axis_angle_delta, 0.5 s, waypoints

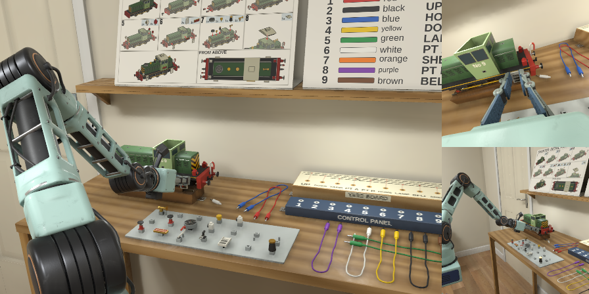R 698 195 890, 92 1 -38, 0 -100 -2, 21. Base. Camera -379 -390 1376, 88 37 -31, 37 -93 -5

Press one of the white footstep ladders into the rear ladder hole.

position: 0.1 0.1 -0.1; rotation: -0.10 -0.99 0.10 0.2; gripper: 0.0
base: 0.0 0.0 0.0
